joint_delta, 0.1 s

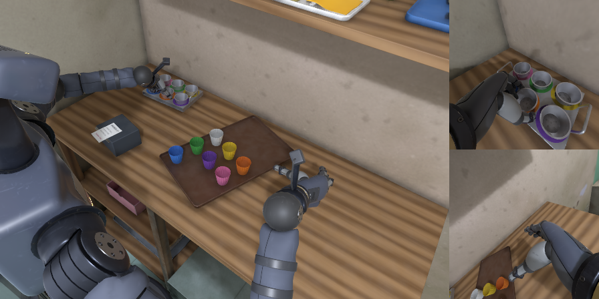R joints 33 60 -16 121 -126 61 -78, 575 -253 267, 45 76 -47, 81 -57 -14, 96, tips 15 -12 123, 21 106 124, 4 106 125, -13 107 122, -28 104 102. L joints 44 62 -49 86 29 -67 115, 628 507 41, 48 -14 -87, -22 -97 4, 39, tips 15 -9 124, 15 -83 125, 6 -44 72, -9 -40 64, -21 -39 58. Torso joints 683. Base. Camera 92 -531 863, 45 53 -71, 78 -62 3

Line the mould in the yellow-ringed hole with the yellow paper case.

L500500500500500500500506t500502500i500496500m500500502r500500502l501500501 B500500500
